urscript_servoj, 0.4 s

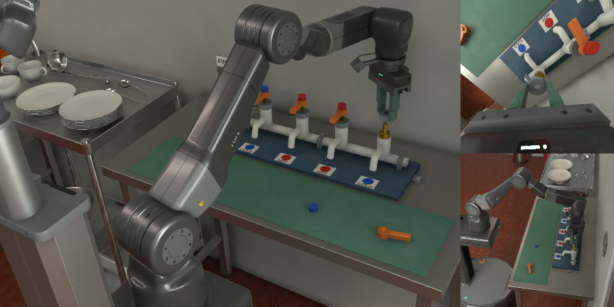R joints 10 57 39 0 84 -155, 728 -185 169, -1 0 -100, 57 82 0, 38. Torso joints 452. Base. Camera -482 -611 894, 66 51 -55, 56 -82 -9
servoj([0.1755, 1.0030, 0.6765, -0.0027, 1.4646, -2.7131])
rq_move(166)
set_torso([0.452])
set_base([0.000, 0.000, 0.0000])

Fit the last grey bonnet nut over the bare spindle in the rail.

servoj([0.1685, 1.0204, 0.6639, -0.0010, 1.4601, -2.7212])
rq_move(186)
set_base([0.000, 0.000, -0.0001])
